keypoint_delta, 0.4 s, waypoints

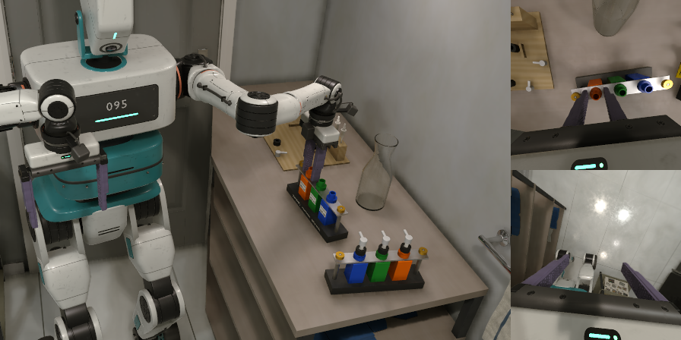R -297 831 956, 0 100 0, -87 0 -49, 128. L 254 982 1373, 0 100 0, 41 0 -91, 38. Base. Camera 1088, 6 58 81, 100 -10 0

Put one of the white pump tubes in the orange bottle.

R499500500 L501484502493500513506500486 B500500500
